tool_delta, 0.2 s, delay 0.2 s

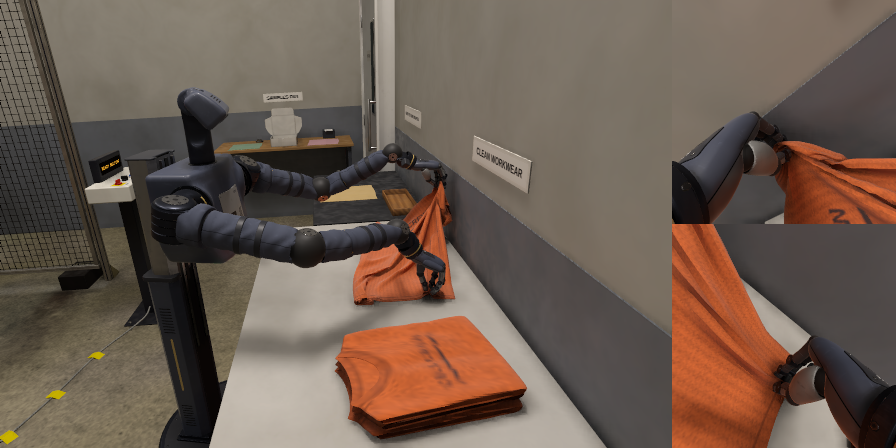R 253 650 1123, 0 100 -1, 100 0 5, 1, tips 15 34 125, 22 50 126, 5 51 126, -12 47 122, -28 49 109. L 366 456 1526, 40 92 2, -92 40 -4, 0, tips 16 -49 122, 19 -62 127, 3 -56 126, -13 -52 122, -27 -53 109. Base. Camera 1499, -2 36 93, 100 5 0

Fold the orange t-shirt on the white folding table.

R499497492500500500499t504533485i496483492m500489495r500500500l500501500 L500496481502500500500t503479489i501521492m501507496r500500500l500499500 B500500500
